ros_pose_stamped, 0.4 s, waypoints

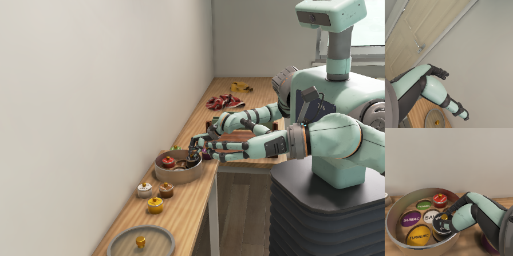R 321 -474 73, 56 30 -77, 47 -88 0, 4, tips 13 26 104, 13 48 106, 6 38 53. L 461 248 471, 40 -92 -1, -89 -39 23, 81, tips 13 10 103, 18 -89 104, 3 -89 105. Base. Camera 713 839 746, -27 -89 -37, -95 31 -6
right_pose: {position: {x: 0.3207, y: -0.4742, z: 0.0731}, orientation: {x: -0.914, y: -0.227, z: -0.327, w: 0.081}}
right_gripper: {position: 0.0045}
right_thumb: {thumb_x: 0.0129, thumb_y: 0.0260, thumb_z: 0.1038}
right_index: {index_x: 0.0133, index_y: 0.0479, index_z: 0.1057}
right_middle: {middle_x: 0.0058, middle_y: 0.0383, middle_z: 0.0526}
left_pose: {position: {x: 0.4610, y: 0.2483, z: 0.4709}, orientation: {x: 0.635, y: -0.317, z: 0.540, w: 0.451}}
left_gripper: {position: 0.0806}
left_thumb: {thumb_x: 0.0127, thumb_y: 0.0103, thumb_z: 0.1033}
left_index: {index_x: 0.0178, index_y: -0.0890, index_z: 0.1043}
left_middle: {middle_x: 0.0034, middle_y: -0.0895, middle_z: 0.1053}
base: {forward: 0.0000, left: 0.0000, turn_left: 0.000}

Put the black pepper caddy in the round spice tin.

right_pose: {position: {x: 0.3197, y: -0.4731, z: 0.0536}, orientation: {x: -0.914, y: -0.226, z: -0.327, w: 0.081}}
right_gripper: {position: 0.0000}
right_thumb: {thumb_x: 0.0137, thumb_y: 0.0378, thumb_z: 0.1004}
right_index: {index_x: 0.0152, index_y: 0.0366, index_z: 0.1009}
right_middle: {middle_x: 0.0058, middle_y: 0.0383, middle_z: 0.0524}
left_pose: {position: {x: 0.4607, y: 0.2486, z: 0.4710}, orientation: {x: 0.635, y: -0.317, z: 0.540, w: 0.452}}
